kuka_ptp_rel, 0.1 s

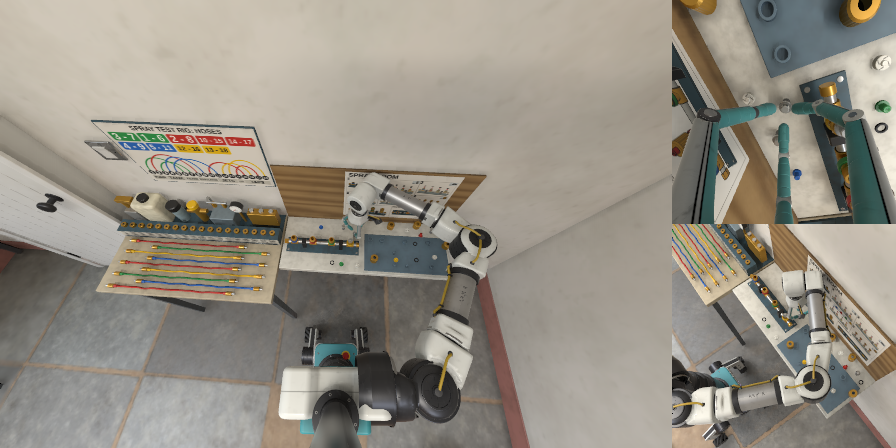R joints 96 34 -93 88 -94 84 108, 594 -85 50, 9 0 -100, -60 80 -6, 24, tips 0 -18 200, 16 9 200, -16 9 200. Torso joints 282. Base. Camera 125 -6 980, 47 1 -88, 1 -100 0

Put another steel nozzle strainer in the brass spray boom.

PTP_REL {A1 -0.20, A2 0.01, A3 -0.09, A4 -0.01, A5 -0.16, A6 -0.21, A7 0.01}
GRIP(23.6)
